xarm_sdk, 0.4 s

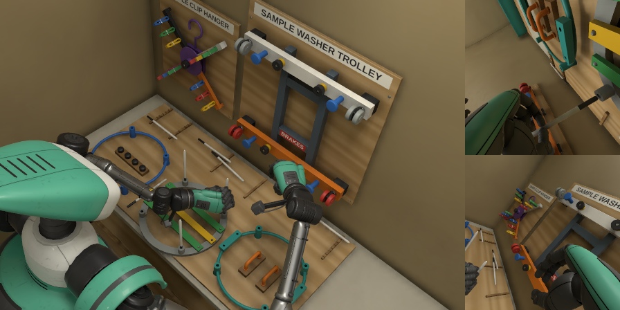R 545 -207 1163, 30 37 -88, 55 69 48, 17, tips 15 31 124, 23 62 125, 6 63 125, -10 40 66, -21 39 59. L 541 -47 974, 96 15 -23, -14 99 5, 0, tips 18 -36 107, 19 -53 108, 7 -45 63, -10 -43 56, -22 -42 51. Base. Camera -187 -659 2204, 51 43 -75, 69 -73 6
right.set_servo_cartesian([544.8, -206.6, 1163.5, 151.2, 0.2, 141.3])
right.set_gripper_position(150)
right.move_thumb(15.2, 30.7, 124.4)
right.move_index(23.3, 62.5, 125.3)
right.move_middle(5.8, 62.9, 125.2)
right.move_ring(-9.8, 40.3, 65.9)
right.move_little(-21.1, 39.0, 59.3)
left.set_servo_cartesian([540.7, -47.3, 974.1, 167.8, 76.3, 176.1])
left.set_gripper_position(0)
left.move_thumb(18.2, -36.3, 106.6)
left.move_index(19.2, -53.2, 108.3)
left.move_middle(6.9, -44.5, 62.6)
left.move_ring(-10.2, -42.7, 56.2)
left.move_little(-22.2, -41.7, 51.3)
base.move(0.0, 0.0, 0.0)

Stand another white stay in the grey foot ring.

right.set_gripper_position(149)
right.move_thumb(15.3, 30.2, 124.4)
right.move_middle(5.8, 63.2, 125.2)
right.move_ring(-9.9, 40.7, 65.5)
right.move_little(-20.9, 39.6, 58.5)
left.set_servo_cartesian([540.5, -47.3, 972.7, 169.0, 76.4, 177.3])
left.set_gripper_position(2)
left.move_thumb(18.3, -42.3, 103.5)
left.move_index(19.6, -47.2, 104.4)
left.move_middle(6.9, -44.9, 63.2)
left.move_ring(-10.3, -43.1, 56.5)
left.move_little(-21.4, -41.2, 51.9)
base.move(0.1, 0.0, 0.0)
